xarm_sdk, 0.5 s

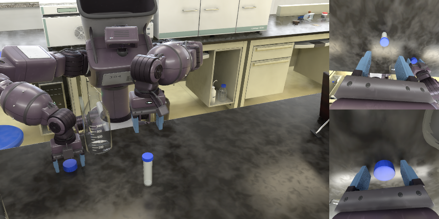R 699 -301 18, 0 0 -100, -5 100 0, 75. L 866 -65 229, 2 0 -100, -9 -100 0, 60. Camera 1565 -282 683, -82 32 -48, 35 94 2
right.set_servo_cartesian([698.8, -300.7, 18.1, 179.9, 0.1, -177.0])
right.set_gripper_position(680)
left.set_servo_cartesian([865.9, -64.6, 229.1, -179.8, -1.2, -5.0])
left.set_gripper_position(540)

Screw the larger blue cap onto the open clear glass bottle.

right.set_servo_cartesian([698.9, -300.8, 16.9, 179.9, 0.1, -177.0])
right.set_gripper_position(230)
left.set_servo_cartesian([866.4, -64.6, 227.7, -179.8, -1.1, -5.0])
